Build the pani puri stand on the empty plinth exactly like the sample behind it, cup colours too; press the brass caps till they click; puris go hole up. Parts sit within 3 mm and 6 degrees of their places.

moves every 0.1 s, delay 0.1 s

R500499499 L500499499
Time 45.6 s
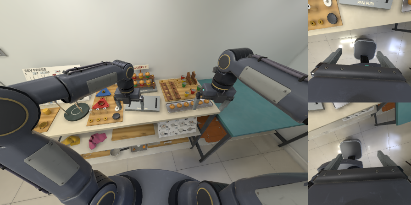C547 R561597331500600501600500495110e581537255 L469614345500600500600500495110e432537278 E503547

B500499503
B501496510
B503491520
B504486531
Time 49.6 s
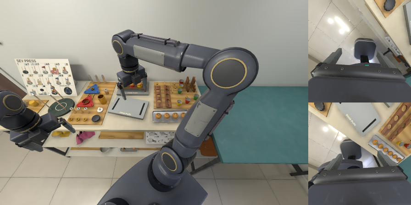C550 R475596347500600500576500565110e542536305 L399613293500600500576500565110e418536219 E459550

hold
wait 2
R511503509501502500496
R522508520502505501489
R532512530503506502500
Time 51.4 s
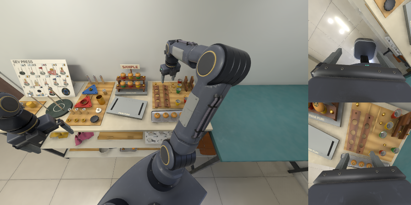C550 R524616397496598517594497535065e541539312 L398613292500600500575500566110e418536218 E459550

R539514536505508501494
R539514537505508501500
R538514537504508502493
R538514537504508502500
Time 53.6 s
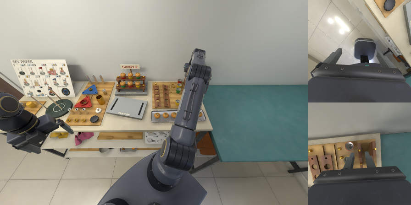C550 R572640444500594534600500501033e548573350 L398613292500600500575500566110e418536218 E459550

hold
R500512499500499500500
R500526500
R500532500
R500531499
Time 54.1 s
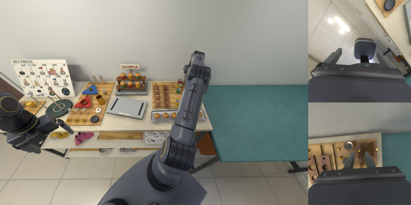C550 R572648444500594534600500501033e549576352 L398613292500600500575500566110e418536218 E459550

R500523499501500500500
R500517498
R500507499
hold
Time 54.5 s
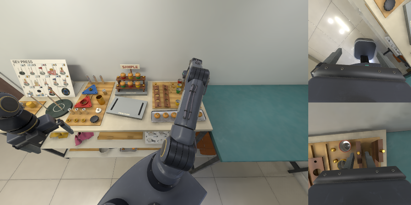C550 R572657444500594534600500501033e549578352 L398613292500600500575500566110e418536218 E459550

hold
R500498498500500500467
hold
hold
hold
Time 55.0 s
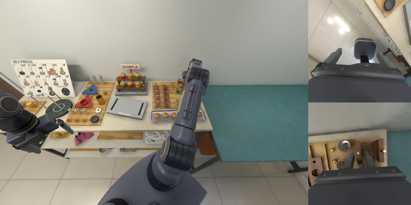C550 R572658444500594534600500501033e549579353 L398613292500600500575500566110e418536218 E459550

hold
hold
hold
hold
R499484498
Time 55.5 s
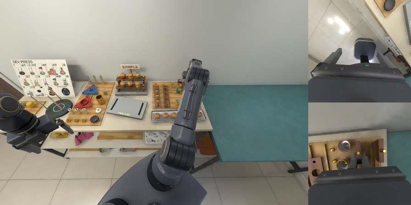C550 R572658444500594534600500501011e549579353 L398613292500600500575500566110e418536218 E459550

R497468497
R488459489
R478461480500501500500
R468470472
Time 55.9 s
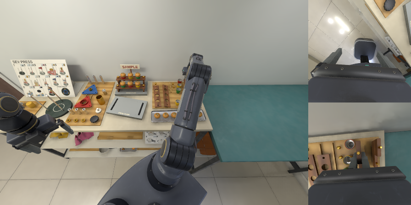C550 R568645441500594535600500501011e548572349 L398613291500600500575500566110e418536218 E459550

R461484466500502500500
R458495465499502500500
R457499464499502500500
R458501464500502500500
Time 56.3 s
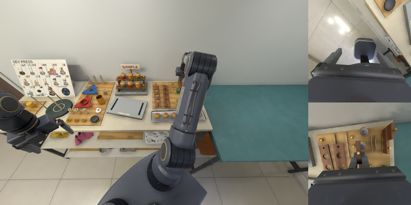C550 R551639427501594535600500498011e541554337 L398613292500600500575500566110e418536218 E459550

R457500463500502500500
R456500463499502500500
R457500464499502500500
R455501466500502501500
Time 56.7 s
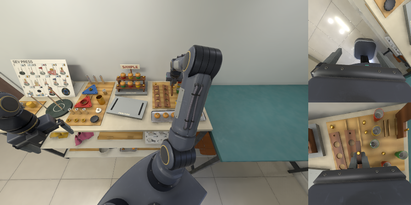C550 R532640412502594534600500495011e535545326 L398613292500600500575500566110e418536218 E459550

R454500468500503500500
R453500472500503500500
R450501476500502500500e489496495
R448501481500502500500
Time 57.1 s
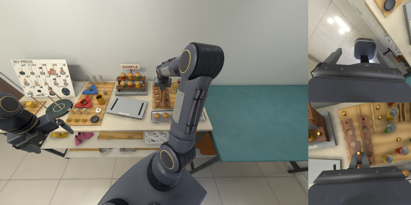C550 R512641399503594535600500492011e531540319 L398613292500600500575500566110e419536218 E459550

R447500486500503500500
R445501490
R445501494500502501500
R445500496500502501500
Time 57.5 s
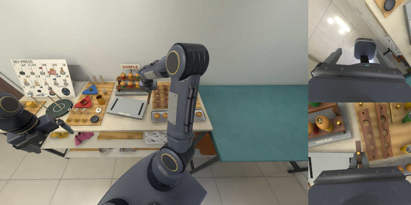C550 R488642394504594534599500489011e522540320 L398613292500600500575500566110e419536218 E459550

R445500496500502501500
R446501496500502500500
R446501497500502500500
R445500496500502500500
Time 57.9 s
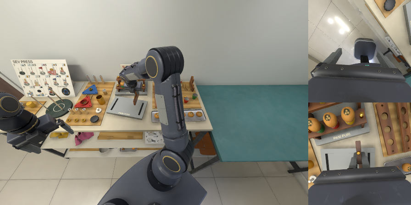C550 R464642393505594534599500485011e507544324 L398613292500600500575500566110e419536218 E459550

R446500496500502500500
R446501496500502501500
R447502497501502501500
R449506497
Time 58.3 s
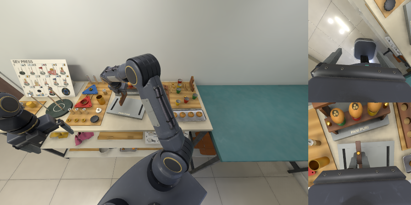C550 R440643391506594533598500482011e491551325 L398613292500600500575500566110e419536218 E459550

R455510497500501500500
R471513498500501500500
R484514498
R495508499
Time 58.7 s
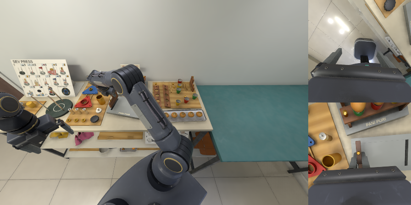C550 R423648390507594533598500480011e477561326 L399613292500600500575500566110e419536218 E459550

hold
R501499500
hold
hold
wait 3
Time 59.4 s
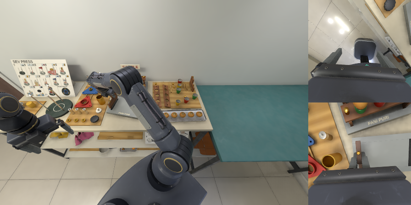C550 R422650390507594534598500480011e475563327 L398613292500600500575500566110e419536218 E459550

hold
R501506501500501500500
R501513502
R501514502
R501510501
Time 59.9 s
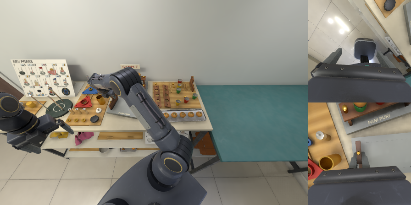C550 R422653391507594533598500479011e474564328 L398613292500600500575500566110e419536218 E459550

R501509499
R501509499499500500500
R501505500
hold
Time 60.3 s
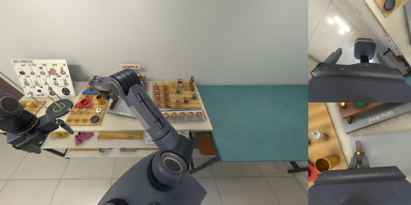C550 R422657391507594533598500479011e473566329 L398613292500600500575500566110e419536218 E459550

hold
R501502500500500500519
hold
hold
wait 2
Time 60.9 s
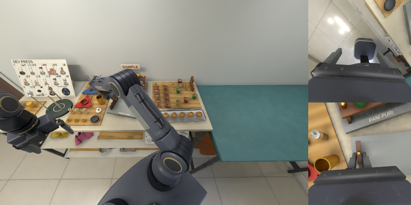C550 R422658391507594533598500479025e473567329 L398613292500600500575500566110e419536218 E459550

hold
hold
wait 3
R502499500
hold
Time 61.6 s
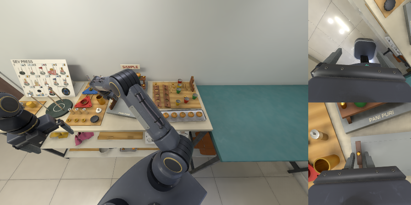C550 R422658391507594533598500479030e473567329 L398613292500600500575500566110e419536218 E459550

R502500500
hold
hold
R501499499
R501491499
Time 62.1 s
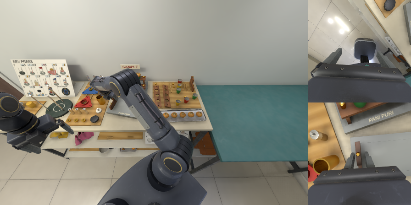C550 R423658391507594533598500479030e473567329 L398613292500600500575500566110e419536218 E459550

R501478499
R503464499
R507456500
R518459501500499500500
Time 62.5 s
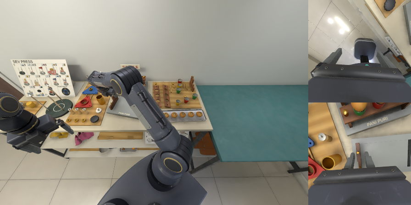C550 R424647391507594533598500479030e476563327 L398613291500600500575500566110e419536218 E459550

R536472502501499500500
R549486503501498500500
R554493504501498500500e539477499
R554498503501499500500e537482499
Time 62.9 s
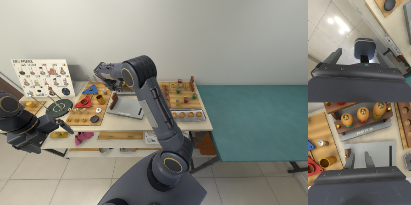C550 R442636393506594535598501482030e492550325 L398613292500600500575500566110e419536218 E459550

R554499503501499499500
R553499503501498499500
R554499504501498500500
R554499503501498500500
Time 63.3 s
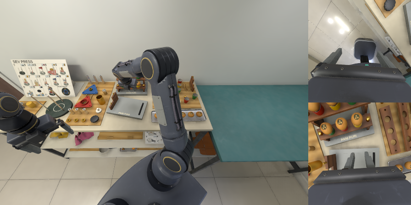C550 R463636395506593536599500484030e504544323 L398613292500600500575500566110e419536218 E459550

R554499503501499500500
R553499503502499500500
R552499504502498500500
R554498505501498499500
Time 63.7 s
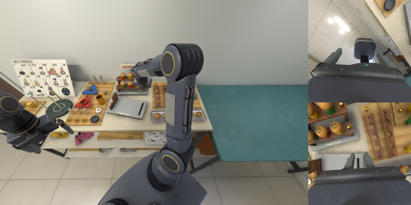C550 R486636396504592539599501487030e519540320 L398613292500600500575500566110e419536218 E459550

R553499506501498499500
R552499509
R552499513501499500500
R551499517501498500500
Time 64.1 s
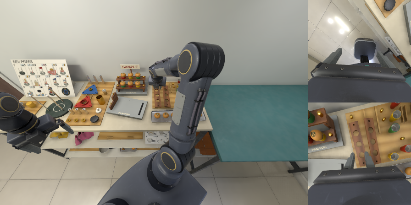C550 R509636400504592540599500489030e530539317 L398613292500600500575500566110e419536218 E459550

R550499520502498500500
R548498522502498500500
R545498524501498500500
R546499527501498499500
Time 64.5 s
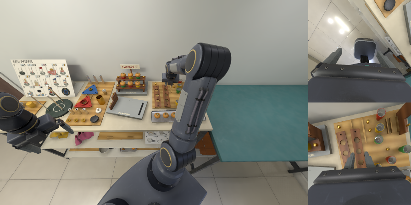C550 R530636410503591542600501492030e535540318 L398613292500600500575500566110e418536218 E459550

R545500527502498499500
R544499526502498500500
R545498526502498500500
R546498527502498500500
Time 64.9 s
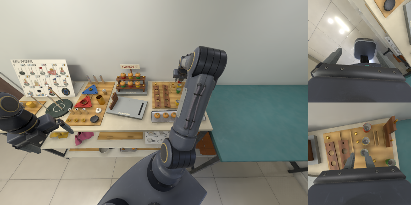C550 R550636422502590544600500495030e539546326 L398613292500600500575500566110e418536218 E459550

R545499527502498500500
R544499526
R545499526501498499500
R544502526502498499500
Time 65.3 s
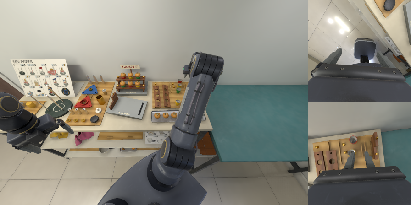C550 R570636434501589545600500497030e546555336 L398613292500600500575500566110e418536218 E459550

R539506523502499500500
R531510517502499500500
R518513511
R507509504
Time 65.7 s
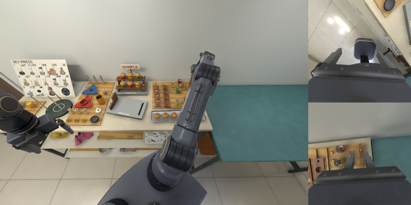C550 R585640443500589546600500500030e554570345 L398613292500600500575500566110e418536218 E459550

R502504501
hold
hold
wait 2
R500498498
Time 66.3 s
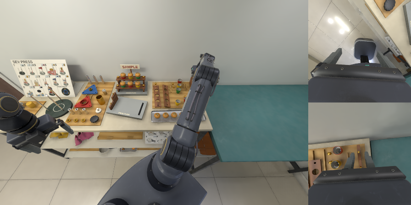C550 R586642445500588547600500500030e555573347 L398613292500600500575500566110e418536218 E459550

R499498498
R499498498
hold
hold
R498511499500499500500
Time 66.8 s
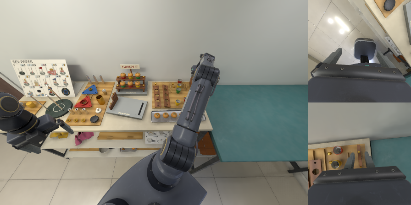C550 R586642444500588547600500500030e555572347 L398613292500600500575500566110e418536218 E459550

R497523500500498500500
R498529500
R500527499
R500521499
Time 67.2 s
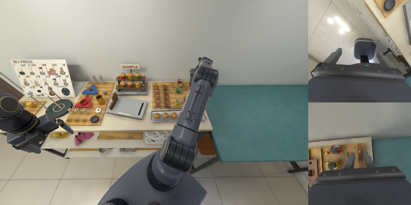C550 R585650445499588547600500502030e556576348 L398613292500600500575500566110e418536218 E459550

R500515499
R500507498
hold
hold
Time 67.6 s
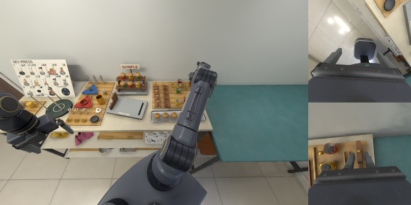C550 R585658445499588547600500502030e557579350 L398613292500600500575500566110e418536218 E459550

R499498499500500500470
hold
hold
hold
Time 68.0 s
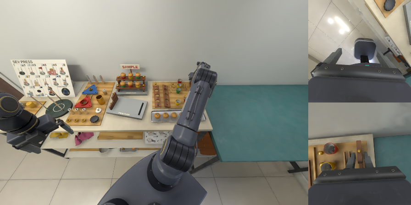C550 R585658445499588547600500502018e557579350 L398613292500600500575500566110e418536218 E459550

hold
hold
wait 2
R499484498
R495470496
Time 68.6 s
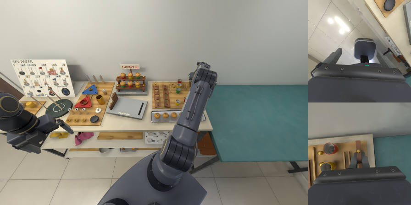C550 R585657445499588547600500502011e556579350 L398613292500600500575500566110e418536218 E459550

R482465488500501500500
R470470480500502500500
R460479475500503500500
R456491473
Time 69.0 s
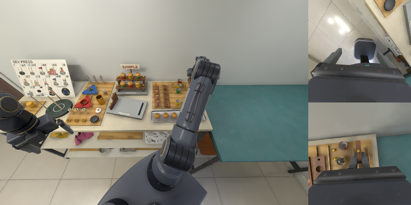C550 R575644439500588547600500499011e552566344 L398613291500600500575500566110e418536218 E459550

R455497472500502500500
R454498471500503500500
R455498471499503500500
R453499471499503500500
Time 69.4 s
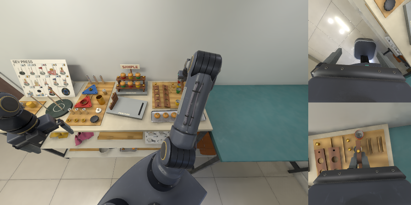C550 R556643427502588547600500495011e543552334 L398613292500600500575500566110e418536218 E459550

R453499471
R454499472500502500500
R455499472500503500500
R453499471500503500500
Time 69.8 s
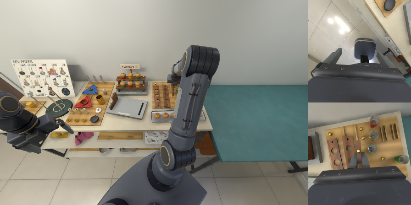C550 R535643415504588547600500492011e534544326 L398613292500600500575500566110e418536218 E459550

R453498471500503500500
R454498472500503500500
R453499472500503500500
R453499472500503500500
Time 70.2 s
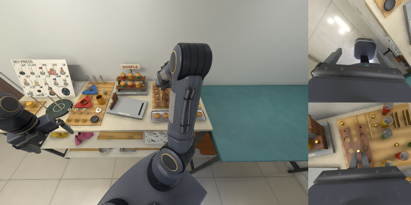C550 R515643403506588547599500487011e524539319 L398613292500600500575500566110e419536218 E459550

R453499472
R454499472500502500500
R454500472500503500500
R455501472500503501500
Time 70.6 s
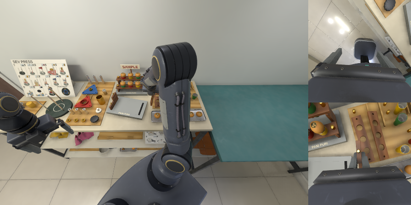C550 R495643391508588546599499484011e512537312 L398613292500600500575500566110e419536218 E459550

R458506474500502501500
R464511478500502500500e471506492
R477515486
R488515492
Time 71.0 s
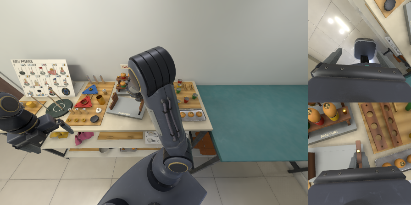C550 R478647381510588546598500480011e499538306 L398613292500600500575500566110e419536218 E459550

R496510496
hold
hold
hold
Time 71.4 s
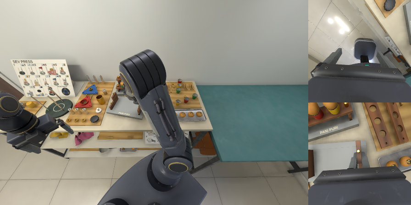C550 R476650380509588546598500480011e493540306 L398613292500600500575500566110e419536218 E459550

hold
hold
R501499500
hold
R501499500
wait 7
R501505499499501500500
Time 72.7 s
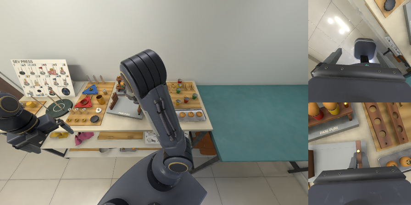C550 R476650380509588546598500480011e494540306 L398613292500600500575500566110e419536218 E459550

R500511499
R500512500
R500510499500500501500
R501509499
